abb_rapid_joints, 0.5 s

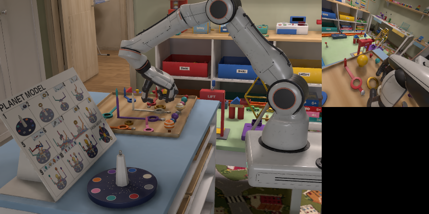R joints 19 34 86 -61 99 125, 548 -311 31, 12 -19 -97, -94 -35 -5, 30, tips 23 31 157, 23 102 159, 9 61 106, -14 57 94, -30 55 85. Torso joints 358. Base. Camera 268 1311 590, 16 -93 -33, -99 -16 -2
MoveAbsJ [18.8,34.1,86.0,-60.6,99.5,124.8], vmax, fine, tool0;
g_MoveTo 29.9;
Set_thumb [22.6,30.7,157.0];
Set_index [22.7,102.4,159.3];
Set_middle [8.5,61.5,105.9];
Set_ring [-13.6,56.9,94.3];
Set_little [-30.0,55.4,84.7];
Set_torso [358.1];
Set_base [0.0,0.0,0.0];

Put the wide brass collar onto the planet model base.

MoveAbsJ [18.4,36.4,83.7,-63.6,104.0,126.3], vmax, fine, tool0;
g_MoveTo 29.7;
Set_thumb [22.6,30.8,157.0];
Set_middle [8.5,61.6,105.9];
Set_ring [-13.8,56.7,95.1];
Set_little [-29.7,55.4,84.5];
